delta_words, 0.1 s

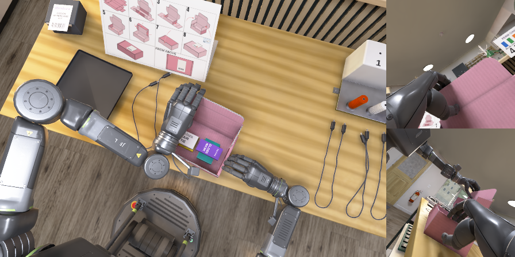R 115 903 67, -71 60 37, -54 -80 27, 41, tips 15 19 124, 21 74 126, 4 76 126, -12 75 122, -27 77 109. L 6 706 254, 40 52 76, -24 86 -45, 40, tips 15 -20 125, 21 -74 125, 4 -75 125, -13 -74 121, -28 -77 110. Base. Camera 1823, -1 97 23, 100 1 0

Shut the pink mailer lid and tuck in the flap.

R left 2 down 6 near 1 tipnear 1 close 16t500500500i500498499m500489497r500500500l500500500 L left 1 down 2 near 5 tipaway 8 tipright 4 close 19t500492498i500503499m500503499r500505500l501500500 B500500500
